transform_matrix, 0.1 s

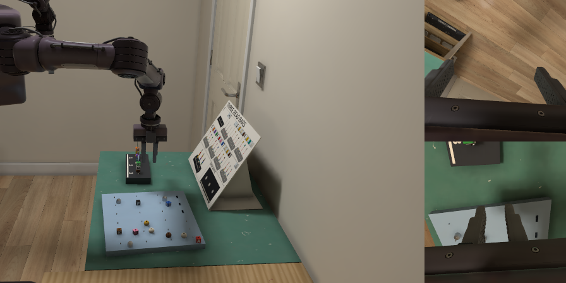R 486 -234 126, 0 0 -100, 90 -43 0, 25. L 350 373 320, 0 0 -100, 0 100 0, 110. Base. Camera -267 -1477 764, 59 72 -36, 79 -61 8
right matrix: 0.430 0.903 0.003 0.486 0.903 -0.430 -0.002 -0.234 0.000 0.004 -1.000 0.126; gripper: 0.025
left matrix: -1.000 0.000 -0.003 0.350 0.000 1.000 -0.002 0.373 0.003 -0.002 -1.000 0.320; gripper: 0.110
base: 0.000 0.000 0.000

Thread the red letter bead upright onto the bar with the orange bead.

right matrix: 0.439 0.898 -0.001 0.478 0.898 -0.439 -0.003 -0.290 -0.004 0.000 -1.000 0.116
left matrix: -1.000 0.000 -0.001 0.350 0.000 1.000 -0.001 0.373 0.001 -0.001 -1.000 0.320
